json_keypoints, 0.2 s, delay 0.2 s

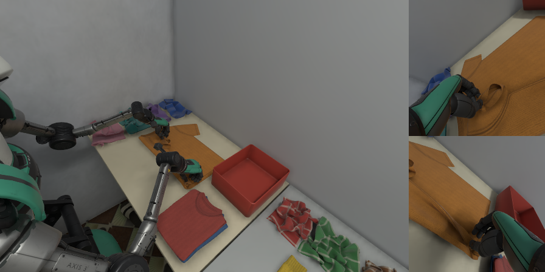R 564 -153 27, 0 0 -100, 100 -1 0, 12, tips 16 33 125, 21 60 125, 4 59 125, -12 60 122, -28 61 109. L 620 142 32, 0 0 -100, -100 0 0, 0, tips 18 -44 122, 21 -60 126, 4 -55 124, -13 -55 121, -28 -57 109. Base. Camera 217 -564 707, 55 54 -63, 74 -66 8
{"right": {"points": [563.9, -152.4, 147.3, 548.4, -152.5, 27.2, 579.9, -152.8, 27.3], "thumb": [15.8, 33.1, 124.8], "index": [21.2, 59.8, 125.2], "middle": [4.2, 59.3, 125.1], "ring": [-12.2, 59.9, 121.7], "little": [-27.6, 61.1, 109.2]}, "left": {"points": [620.6, 142.0, 152.0, 610.3, 141.6, 32.0, 630.3, 141.6, 32.0], "thumb": [18.1, -43.7, 122.3], "index": [21.0, -59.9, 125.8], "middle": [4.0, -54.5, 123.6], "ring": [-12.7, -55.4, 121.5], "little": [-27.6, -57.4, 109.2]}, "base": [0.0, 0.0, 0.000]}

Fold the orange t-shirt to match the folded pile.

{"right": {"points": [570.8, -152.3, 146.9, 548.7, -152.4, 26.9, 593.4, -152.9, 27.0], "thumb": [14.8, 27.3, 124.7], "index": [21.1, 66.3, 125.2], "middle": [4.1, 66.4, 125.3], "ring": [-12.2, 66.8, 121.7], "little": [-27.8, 69.1, 109.3]}, "left": {"points": [628.3, 141.9, 151.4, 607.1, 141.4, 31.5, 649.0, 141.4, 31.4], "thumb": [15.2, -28.9, 124.1], "index": [20.9, -64.3, 125.0], "middle": [4.1, -65.0, 125.1], "ring": [-12.6, -65.1, 121.5], "little": [-27.6, -66.3, 109.2]}, "base": [0.0, -0.1, 0.000]}
